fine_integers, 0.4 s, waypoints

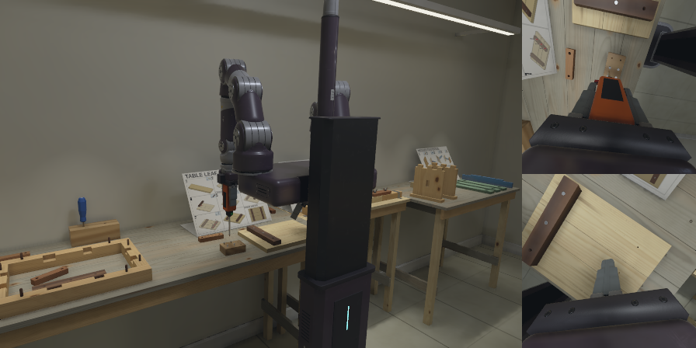R 345 -219 904, 29 29 -91, 71 -71 0, 0. L 327 128 1029, 1 -2 -100, -100 1 -1, 46. Base. Camera -877 774 1414, 82 -54 -20, -55 -84 2
34453,-21863,90406,-26988,-11154,-5768,0,32699,12843,102884,22079,-22248,280,4617,0,0,0

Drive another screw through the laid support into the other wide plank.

34402,-21926,90426,-26990,-11156,-5775,30,32625,12952,102395,22087,-22256,290,3636,-12,-20,1
